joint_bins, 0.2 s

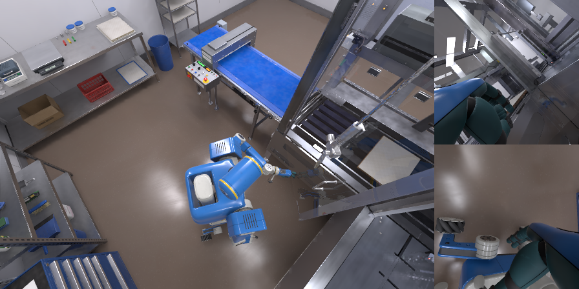R joints -12 10 -8 38 41 -44 98, 128 -223 427, 21 71 -68, -61 -44 -65, 96, tips 15 -12 123, 21 106 124, 4 106 125. L joints 26 40 -59 112 -32 -46 80, 570 36 912, 61 -22 -76, -71 25 -65, 10, tips 21 -44 81, 21 -66 126, 3 -72 127. Torso joints 668. Base. Camera -65 -271 2336, 8 46 -89, 97 -23 -3

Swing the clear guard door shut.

129 128 128 127 128 128 127 255 128 128 128 128 128 128 128 128 128 140 120 132 105 132 137 131 33 128 128 128 128 128 128 129 130 128 128 128 128 128
